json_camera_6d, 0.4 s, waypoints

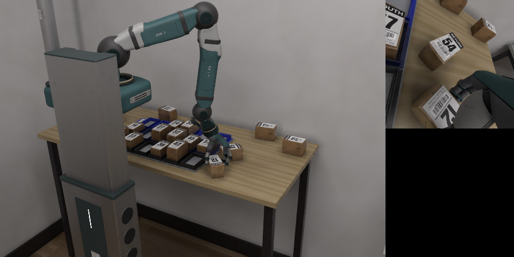R 93 140 1664, -21 95 23, 92 11 37, 53, tips 16 11 124, 21 79 125, 4 78 125. Base. Camera 851, -3 -91 -40
{"arm": {"position": [0.093, 0.140, 1.664], "rotation": [-0.329, -0.292, 0.898, 0.922, 0.107, 0.373], "gripper": 0.053, "thumb": [0.016, 0.011, 0.124], "index": [0.021, 0.079, 0.125], "middle": [0.004, 0.078, 0.125]}, "base": [0.000, 0.000, 0.000]}

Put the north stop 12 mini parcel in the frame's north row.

{"arm": {"position": [0.090, 0.141, 1.667], "rotation": [-0.699, 0.003, 0.715, 0.715, -0.019, 0.699], "gripper": 0.037, "thumb": [0.015, 0.028, 0.122], "index": [0.021, 0.068, 0.124], "middle": [0.004, 0.074, 0.124]}, "base": [0.000, 0.000, 0.000]}
